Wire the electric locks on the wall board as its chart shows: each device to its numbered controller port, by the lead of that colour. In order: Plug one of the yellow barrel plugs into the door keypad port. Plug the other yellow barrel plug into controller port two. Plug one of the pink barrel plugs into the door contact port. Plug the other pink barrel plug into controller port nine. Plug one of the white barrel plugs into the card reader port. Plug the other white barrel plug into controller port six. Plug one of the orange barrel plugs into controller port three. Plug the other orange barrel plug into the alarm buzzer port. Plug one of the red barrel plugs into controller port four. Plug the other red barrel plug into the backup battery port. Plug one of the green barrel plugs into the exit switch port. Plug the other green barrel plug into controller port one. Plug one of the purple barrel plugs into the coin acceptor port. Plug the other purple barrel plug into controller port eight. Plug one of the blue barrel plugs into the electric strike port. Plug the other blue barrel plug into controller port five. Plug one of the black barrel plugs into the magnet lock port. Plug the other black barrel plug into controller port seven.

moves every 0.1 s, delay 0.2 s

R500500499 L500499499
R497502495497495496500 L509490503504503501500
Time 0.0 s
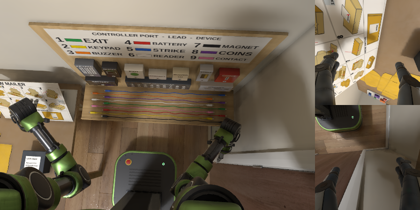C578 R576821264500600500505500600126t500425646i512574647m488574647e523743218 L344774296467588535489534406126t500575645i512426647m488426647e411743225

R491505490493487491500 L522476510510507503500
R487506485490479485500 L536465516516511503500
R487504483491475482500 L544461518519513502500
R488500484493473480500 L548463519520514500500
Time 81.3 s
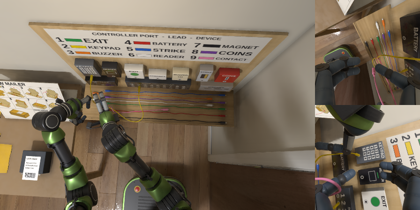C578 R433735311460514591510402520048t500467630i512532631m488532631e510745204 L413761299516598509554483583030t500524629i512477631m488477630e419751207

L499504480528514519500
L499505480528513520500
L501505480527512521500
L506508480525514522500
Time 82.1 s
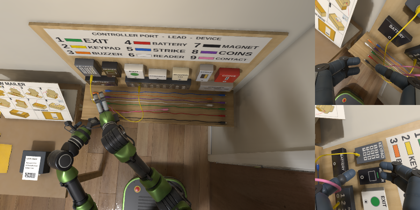C578 R433735311460514591510402520048t500467630i512532631m488532631e510745204 L414765287488574567589478540030t500524629i512477631m488477630e435757165

L534524479517528518500
L529520482515523514500
L518512488
L508505494504507503500
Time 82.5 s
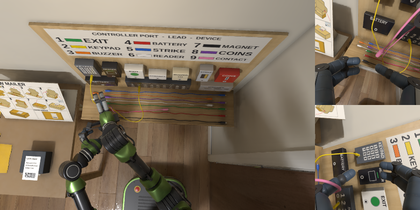C578 R433735311460514591510402520048t500467630i512532631m488532631e510745204 L424773281496558582600495508030t500524629i512477631m488477630e439755153

L503501498
hold
hold
hold
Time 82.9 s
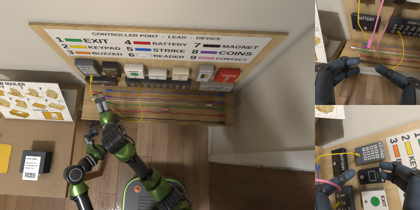C578 R433735311460514591510402520048t500467630i512532631m488532631e510745204 L428775279501553585600499499030t500524629i512477631m488477630e440754151

L502496505501500502500
L503494511502500504500t500498499i500502499m500502499
L504493515502500506500t500500501i500501500m500500501
L504493516502500506500t500498500i500502500m500501500
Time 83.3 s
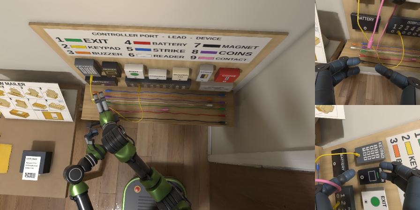C578 R433735311460514591510402520048t500467630i512532631m488532631e510745204 L428775279502553585600500498030t500524629i512477631m488477630e439755152

L504493516502500506500t500500501i500500501
L504493515502500506500
L504495510i500499500
hold
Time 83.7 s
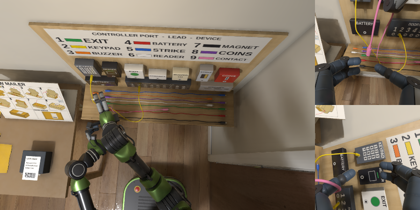C578 R433735311460514591510402520048t500467630i512532631m488532631e510745204 L429773285498551586600507499027t500523629i512479631m488478631e437756155

hold
hold
hold
L501499503501500502500t500499500i500501500
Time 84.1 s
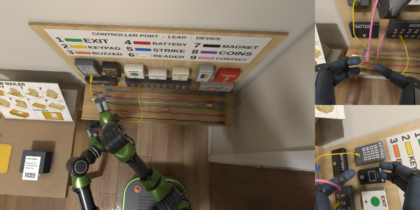C578 R433735311460514591510402520048t500467630i512532631m488532631e510745204 L429772288496550587599510498028t500523630i512478631m488478630e435756157

L502499509501499503500
L502499513501499504500
L503499514501500503500
L502499514501500503500
L502499513501500503500
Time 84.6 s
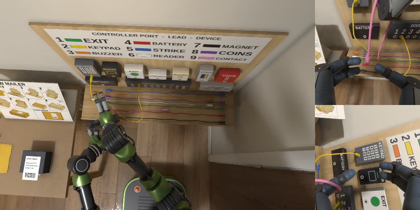C578 R433735311460514591510402520048t500467630i512532631m488532631e510745204 L429772290494549587599513499027t500522630i512479631m488478630e435756159

L502499509
hold
L502499500500500501500
Lt500495500i500504500m500504500
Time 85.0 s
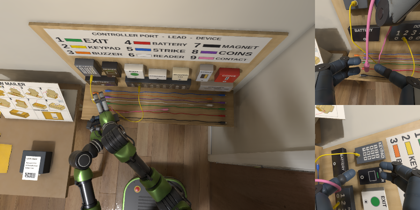C578 R433735311460514591510402520048t500467630i512532631m488532631e510745204 L430772295493548587599516499027t500522630i512479631m488478630e433757163

Li500505500m500505500
Lt500495500i500505500m500505500
Lt500495500i500505500m500505500
Lt500495500i500505500m500505500
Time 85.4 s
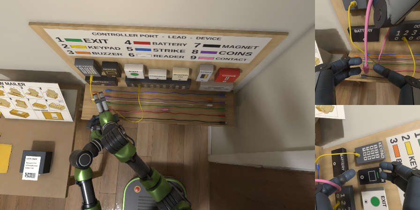C578 R433735311460514591510402520048t500467630i512532631m488532631e510745204 L430772295492548587599517499020t500519630i512482631m488481630e433757163

Lt500495500i500505500m500505500
Lt500495500i500505500m500505500
Lt500495500i500505500m500505500
Lt500499499i500501500m500501500
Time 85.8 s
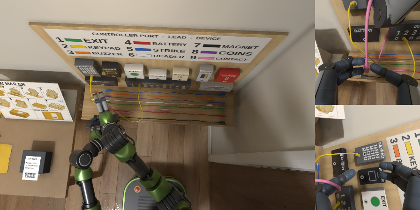C578 R433735311460514591510402520048t500467630i512532631m488532631e510745204 L430772295492548587599517499009t500513630i512487631m488487630e433757163

Lt500494495i500504497m500504497
Lt500488491i500508494m500508494
Lt500485489i500511493m500511493
hold
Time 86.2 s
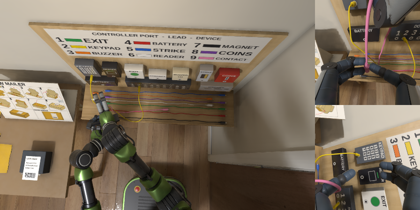C578 R433735311460514591510402520048t500467630i512532631m488532631e510745204 L430772295492548587599517499004t500511629i512490630m488489631e433757163

Lt500489493m500512493
Rt500501499 Li500507496m500513493
hold
hold
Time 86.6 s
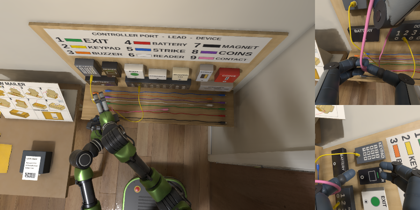C578 R433735311460514591510402520049t500466630i512532631m488532631e510745204 L430772295492548587599517499000t500506626i512494628m488487630e433757163

Rt500492513i500508511m500509512
Rt500486518i500513514m500513515
Rt500486516i500510512
Rt500491509i500508506m500507506
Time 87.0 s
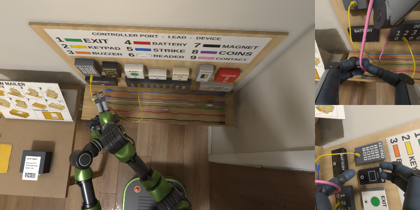C578 R433735311460514591510402519059t500461637i512537638m488538638e510745204 L430772295492548587599517499000t500506626i512495628m488487631e433757163

hold
Rm500502501
Rt500502500
hold
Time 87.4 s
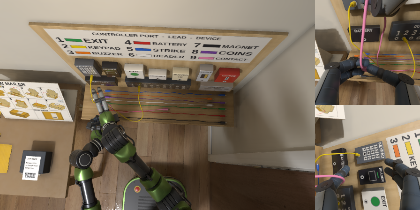C578 R433735311460514591510402520083t500448649i512548646m488548647e510745204 L430772295492548587599517499000t500506626i512495628m488487631e433757163

Rt500503498
Rt500503498
Rt500503498
Rt500502498
hold
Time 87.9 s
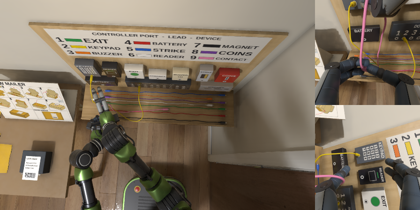C578 R433735311460514591510402519081t500450647i512548647m488548647e510745204 L430772295492548587599517499000t500506626i512495628m488487631e433757163

Rt500501499
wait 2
R505503497496501502500
R514509495488505506500
R522515494481509510500
R527518493476511512500t500499500
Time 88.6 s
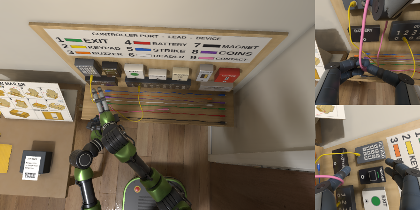C578 R434736310461517591513404524079t500452645i512548647m488548647e510745204 L430772295492548587599517499000t500506626i512496628m488487631e433757163

R528519492475511512500
R529520492474511512500
R529521489475511513500 L498493500505502503500
R529523485478512515500 L495482501513506510500
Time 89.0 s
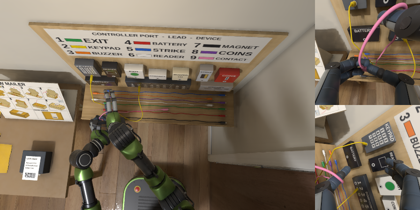C578 R443743308469538587530417547080t500451645i512548647m488548647e513745206 L430772295492548587599517499000t500506626i512496628m488487631e433757163

R527525479482514518500 L492473502520509515500
R524525473486516520500 L490467503524511519500
R522525469490517522500 L490465504525511521500
R520524468491517523500 L489465504526510522500
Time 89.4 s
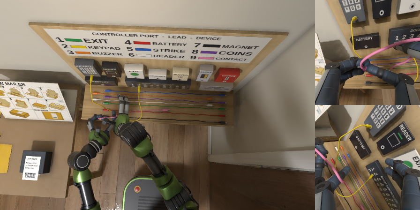C578 R453752302473552581553437557080t500451645i512548647m488548647e519749202 L427764297495530595595531495000t500506626i512496628m488487631e434757161

R519524469491517523500 L489466505526509522500
R518523469491517523500 L489466505526509522500
R517523470490516523500 L489466505525508523500
R517523470490516523500 L489465505525507523500
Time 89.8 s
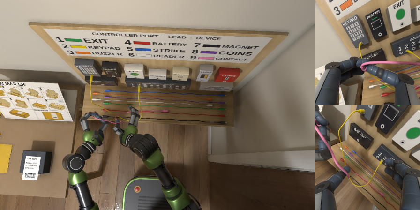C578 R458759293476554580575458551080t500451645i512548647m488548647e527754191 L424754298501504600585553497000t500506626i512496628m488487631e435757162

R515518476491513519500t500508495i500491495m500492494 L491463505525505523500
R510511484t500512489i500488490m500488489 L492461505526503523500
R504504493498504505500t500515485i500487485m500486485 L493458505526501523500
Rt500512489i500489489m500488490 L493455505526498523500
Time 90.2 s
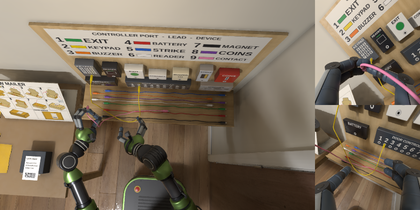C578 R464767284476558578591485539064t500458641i512540642m488540641e536757177 L421739301513474596565575512000t500506626i512496628m488487631e434757167

R500500499t500511494i500489494m500489495 L494452504526496523500
Rt500499500i500501500m500501500 L496449504527493522500
Rt500504498i500496498m500497498 L498446503527492521500
Rt500501499i500499499m500498499 L499443503527490520500
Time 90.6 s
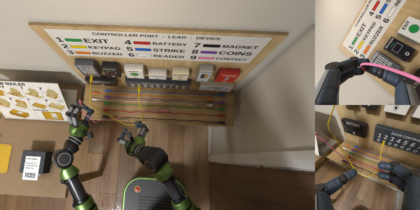C578 R464767284476558578591486538040t500471630i512528631m488527632e537757176 L418723302520451585543582538000t500506626i512496628m488487631e432758171

R496500498500500501500t500505498i500496498m500496498 L499442502525489518500
R487501496500500502500t500504499i500497499m500496499 L499441502523489517500
R479503495500500503500 L499443501520491514500
R474503494500500503500t500500501i500500501m500500501 L500447501517493512500
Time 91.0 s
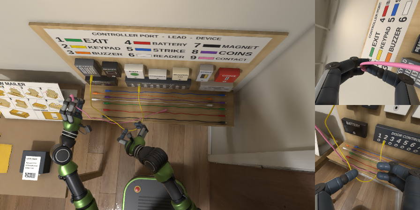C578 R463767283476557578591486538036t500473629i512526630m488525630e537757176 L418706303524434572522575562000t500506626i512496628m488487631e430758175

R473504493500500503500t500502500i500499500m500499500 L500453500514495509500
R473503492500501504500t500501501i500498501m500499501 L500459499511496507500
R473503493500501504500t500501500i500499500m500499500 L500465498508498505500
R473503493501500504500i500498500 L501469498506499503500
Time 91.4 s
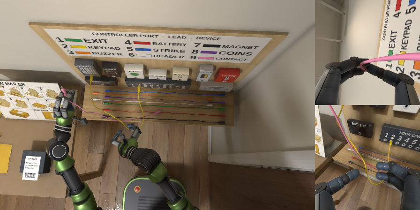C578 R455769282474557578592489538032t500476629i512525630m488524630e535757177 L418689304528425560506564577000t500506626i512496628m488487631e428757183

R473504493500500504500i500499500 L501473498504500502500
R473504493500500504500 L501475498503500502500
R473504493500500504500 L501477498503500502500
R473503493501500504500 L501478498502500502500
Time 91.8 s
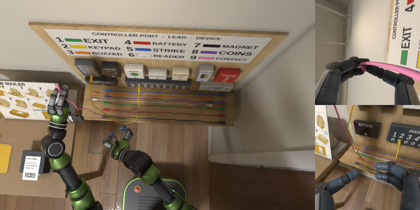C578 R444771279472556578593494537030t500476629i512523630m488523630e532757179 L418678303531422555503559581000t500506626i512496628m488487631e425756190

R473503493501499504500 L501477497502501501500
R473503492500499505500 L501477497501501501500
R479502494 L501477497501501501500
R487501495 L502478497
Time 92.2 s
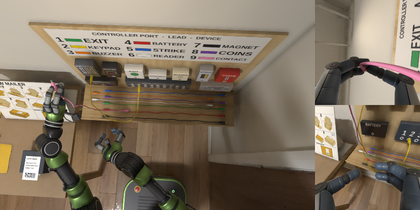C578 R436772277470554579593497537030t500476629i512523630m488523630e530756180 L417671303532422553502557582000t500506626i512496628m488487631e424755193

L502478497501501501500
L502477497
R501500499 L502476497501500501500
L502474497501500501500
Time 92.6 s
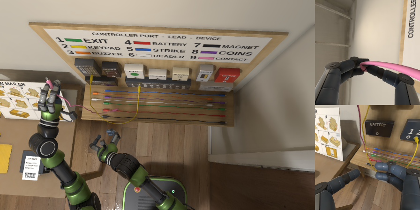C578 R431772276468553578593500538030t500476629i512523630m488523630e528756181 L418663303534422552502556583000t500506626i512496628m488487631e422754198

L502469497
L501461496501500501500
L501453496502499500500
L502445495502498500500
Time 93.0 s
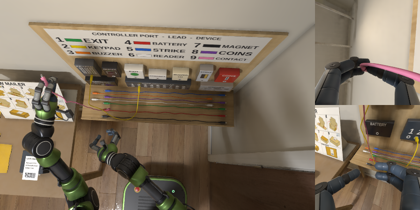C578 R431772276468553578593500538030t500476629i512523630m488523630e528756181 L418655302535422552502556583000t500506626i512496628m488487631e420752203

L503440495502497499500
L503437494502496499500
L503435494502496497500
L503435494502495496500
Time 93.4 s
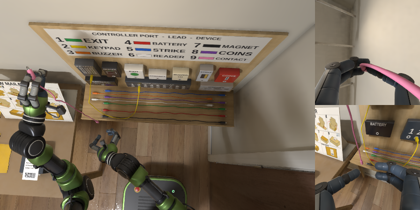C578 R431772276468553578593500538030t500476629i512523630m488523630e528756181 L418637301533420551500554584000t500506626i512496628m488487631e416747215

L503446494502496496500
L502467496
hold
L501496498500499500500
